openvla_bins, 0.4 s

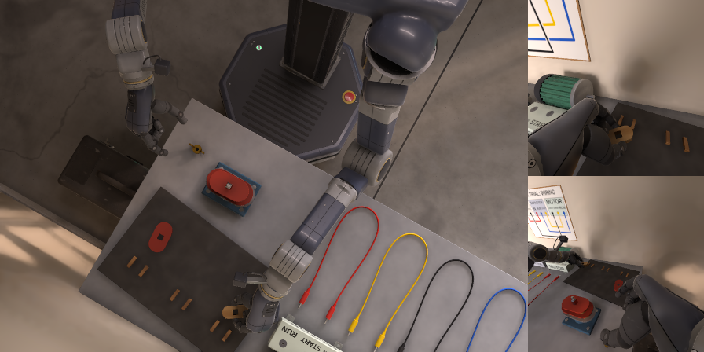R -196 -86 1264, 54 39 74, -49 87 -11, 42, tips 15 7 124, 15 86 126, 6 43 74, -10 40 66, -21 39 59. L -64 313 1353, -56 13 82, -7 -99 11, 12, tips 15 -27 124, 15 -64 125, 7 -44 71, -10 -40 63, -21 -40 57. Base. Camera 1440, 0 -10 -99

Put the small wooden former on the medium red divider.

128 128 128 128 128 128 112 128 128 128 128 128 128 128 128 128 128 128 128 128 128 128 125 57 108 128 132 163 0 129 128 128 129 129 127 128 128 126 128 128 126 128 127 126 128 128 128
